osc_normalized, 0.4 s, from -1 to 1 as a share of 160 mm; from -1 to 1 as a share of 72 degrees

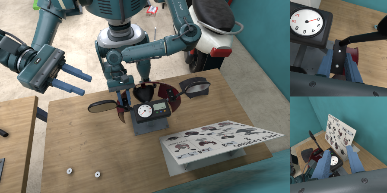R 506 -178 474, 47 78 -41, 86 -51 0, 34. L 457 -84 206, 64 -3 -77, -5 -100 0, 25. Base. Camera 749 -83 786, -45 15 -88, 29 96 1

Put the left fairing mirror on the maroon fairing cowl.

[0.000, 0.000, 0.000, 0.000, 0.000, 0.000, 0.38, 0.004, 0.002, -0.001, 0.004, -0.003, 0.002, 0.36, 0.000, 0.000, 0.000]
